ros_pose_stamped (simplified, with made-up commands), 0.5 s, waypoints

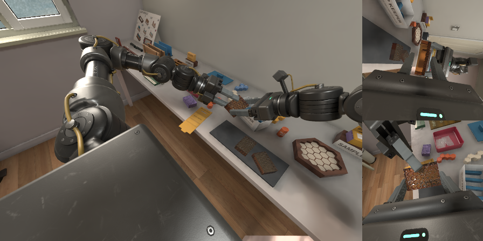R 503 199 189, -4 80 -59, 100 4 -1, 80. L 496 234 194, 51 -80 -32, 2 -36 93, 42. Base. Camera 100 61 521, 42 51 -75, 77 -64 0
right_pose: {position: {x: 0.5032, y: 0.1986, z: 0.1891}, orientation: {x: -0.620, y: -0.642, z: -0.309, w: 0.328}}
right_gripper: {position: 0.0800}
left_pose: {position: {x: 0.4963, y: 0.2343, z: 0.1937}, orientation: {x: 0.796, y: 0.158, z: 0.211, w: 0.544}}
left_gripper: {position: 0.0416}
base: {forward: 0.0000, left: 0.0000, turn_left: 0.000}

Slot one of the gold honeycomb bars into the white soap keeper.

right_pose: {position: {x: 0.5032, y: 0.1984, z: 0.1893}, orientation: {x: -0.620, y: -0.642, z: -0.310, w: 0.328}}
right_gripper: {position: 0.0761}
left_pose: {position: {x: 0.4961, y: 0.2338, z: 0.1938}, orientation: {x: 0.794, y: 0.156, z: 0.213, w: 0.547}}
left_gripper: {position: 0.0186}
base: {forward: -0.0002, left: 0.0000, turn_left: 0.000}
